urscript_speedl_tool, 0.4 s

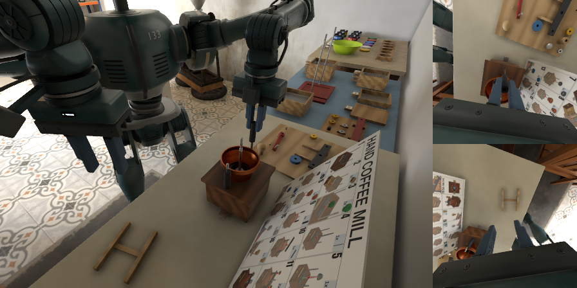R -181 239 255, -1 100 0, -100 -1 9, 40. L 90 299 457, 0 100 1, 82 1 -58, 14. Base. Camera 512, -1 62 79, 100 2 0

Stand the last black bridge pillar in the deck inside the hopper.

speedl(in_tool([0.000, 0.000, 0.000, 0.00, 0.00, 0.00]), a=5) # right
rq_move(163) # right
speedl(in_tool([0.000, 0.001, 0.025, 0.00, 0.00, 0.00]), a=5) # left
rq_move(255) # left
set_base([0.000, 0.000, 0.000])
